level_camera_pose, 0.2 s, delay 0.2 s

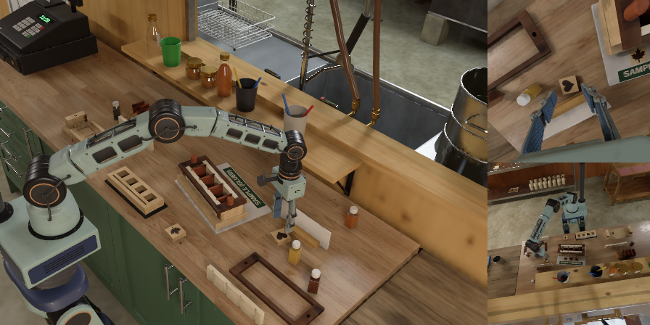R 165 1108 1150, -2 100 0, -47 -1 88, 60. Base. Camera 2103, 3 61 79, 100 -4 0
R541777537498600500453499588060 B500500500

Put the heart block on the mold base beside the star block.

R541781538499600500453500588060
